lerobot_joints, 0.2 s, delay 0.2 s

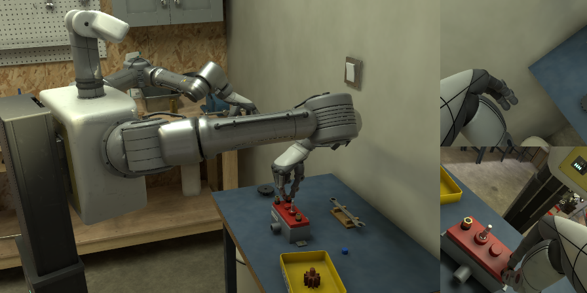R joints 88 51 -102 81 -49 89 46, 533 -182 85, 0 -1 -100, -99 17 0, 0, tips 17 38 134, 17 61 135, 7 48 68, -11 47 60. L joints 73 62 -68 130 55 -74 71, 603 128 182, 0 0 -100, -95 31 0, 69, tips 12 -8 134, 25 -93 136, 7 -93 135, -11 -43 71. Torso joints 706. Base. Camera -232 -1016 692, 50 78 -37, 83 -55 -4
{"right_j1.pos": 87.8, "right_j2.pos": 51.0, "right_j3.pos": -101.8, "right_j4.pos": 81.2, "right_j5.pos": -48.9, "right_j6.pos": 88.9, "right_j7.pos": 46.2, "right_grip.pos": 0, "right_thumb_x.pos": 16.6, "right_thumb_y.pos": 38.5, "right_thumb_z.pos": 133.8, "right_index_x.pos": 17.5, "right_index_y.pos": 61.2, "right_index_z.pos": 135.0, "right_middle_x.pos": 7.5, "right_middle_y.pos": 48.4, "right_middle_z.pos": 68.1, "right_ring_x.pos": -10.8, "right_ring_y.pos": 47.1, "right_ring_z.pos": 60.2, "left_j1.pos": 73.1, "left_j2.pos": 62.1, "left_j3.pos": -67.9, "left_j4.pos": 130.1, "left_j5.pos": 54.6, "left_j6.pos": -73.6, "left_j7.pos": 70.6, "left_grip.pos": 66, "left_thumb_x.pos": 11.6, "left_thumb_y.pos": -8.3, "left_thumb_z.pos": 134.2, "left_index_x.pos": 25.4, "left_index_y.pos": -93.2, "left_index_z.pos": 135.6, "left_middle_x.pos": 6.9, "left_middle_y.pos": -93.0, "left_middle_z.pos": 135.5, "left_ring_x.pos": -10.9, "left_ring_y.pos": -43.5, "left_ring_z.pos": 71.0, "t1.pos": 705.9, "forward.pos": 0.0, "left.pos": 0.0, "turn_left.pos": 0.0}

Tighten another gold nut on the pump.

{"right_j1.pos": 83.8, "right_j2.pos": 59.2, "right_j3.pos": -99.4, "right_j4.pos": 87.0, "right_j5.pos": -42.6, "right_j6.pos": 73.5, "right_j7.pos": 68.1, "right_grip.pos": 0, "right_thumb_x.pos": 20.6, "right_thumb_y.pos": 72.4, "right_thumb_z.pos": 117.8, "right_index_x.pos": 24.2, "right_index_y.pos": 29.0, "right_index_z.pos": 117.4, "right_middle_x.pos": 7.4, "right_middle_y.pos": 48.1, "right_middle_z.pos": 68.0, "right_ring_x.pos": -10.8, "right_ring_y.pos": 47.2, "right_ring_z.pos": 60.2, "left_j1.pos": 73.1, "left_j2.pos": 62.1, "left_j3.pos": -67.9, "left_j4.pos": 130.1, "left_j5.pos": 54.6, "left_j6.pos": -73.6, "left_j7.pos": 70.6, "left_grip.pos": 66, "left_thumb_x.pos": 11.3, "left_thumb_y.pos": -8.5, "left_thumb_z.pos": 134.2, "left_index_x.pos": 25.4, "left_index_y.pos": -93.4, "left_index_z.pos": 135.6, "left_middle_x.pos": 6.8, "left_middle_y.pos": -93.2, "left_middle_z.pos": 135.5, "left_ring_x.pos": -10.9, "left_ring_y.pos": -43.3, "left_ring_z.pos": 70.6, "t1.pos": 706.1, "forward.pos": 0.0, "left.pos": -0.1, "turn_left.pos": 0.0}
